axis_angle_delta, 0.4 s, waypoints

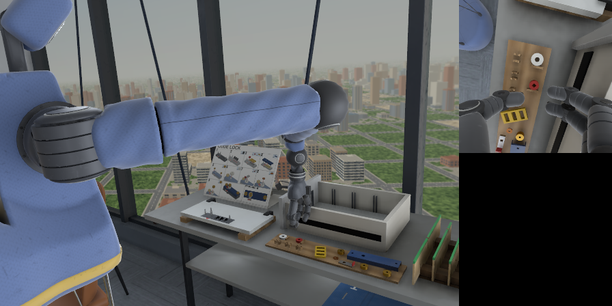R 870 -151 83, 0 0 -100, 96 30 0, 36, tips 0 -30 159, 15 29 160, -15 28 160. Base. Camera -163 -959 684, 64 73 -23, 74 -67 -8

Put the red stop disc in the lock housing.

position: 0.2 0.0 -2.6; rotation: 0.02 0.00 -1.00 3.7; gripper: 3.6; thumb: 0.0 0.0 0.0; index: 0.0 0.0 0.0; middle: 0.0 0.0 0.0
